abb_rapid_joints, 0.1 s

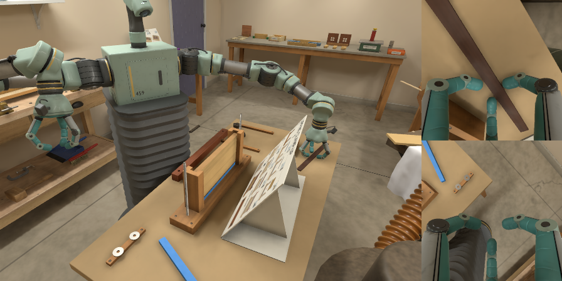R joints 117 72 -94 131 -129 121 -28, 396 -358 268, 29 -11 -95, -69 -71 -13, 40, tips 0 -28 132, 24 14 133, -24 14 133. L joints 81 57 -104 47 -102 83 -18, 515 589 -1, 0 0 -100, 95 30 0, 36, tips 0 29 132, 22 -13 131, -21 -12 131. Torso joints 384. Base. Camera 1142 -307 651, -75 43 -50, 50 87 0
T_ROB_R: MoveAbsJ [117.1,72.1,-93.7,131.1,-128.7,121.1,-28.5], vmax, fine, tool0;
T_ROB_R: g_MoveTo 39.8;
T_ROB_R: Set_thumb [0.0,-28.0,132.2];
T_ROB_R: Set_index [23.8,14.1,132.7];
T_ROB_R: Set_middle [-24.1,14.1,132.6];
T_ROB_L: MoveAbsJ [80.5,57.1,-104.0,47.0,-102.5,83.4,-18.0], vmax, fine, tool0;
T_ROB_L: g_MoveTo 35.8;
T_ROB_L: Set_thumb [0.0,28.5,131.7];
T_ROB_L: Set_index [21.6,-12.6,130.6];
T_ROB_L: Set_middle [-21.0,-12.1,130.6];
Set_torso [384.4];
Set_base [0.0,0.0,0.0];

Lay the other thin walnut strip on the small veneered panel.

T_ROB_R: g_MoveTo 40.0;
T_ROB_R: Set_index [23.9,14.1,132.6];
T_ROB_R: Set_middle [-23.6,14.2,132.4];
T_ROB_L: g_MoveTo 43.0;
T_ROB_L: Set_thumb [0.0,29.9,132.8];
T_ROB_L: Set_index [26.4,-15.0,132.8];
T_ROB_L: Set_middle [-25.8,-15.4,132.8];
Set_base [0.1,0.0,0.0];
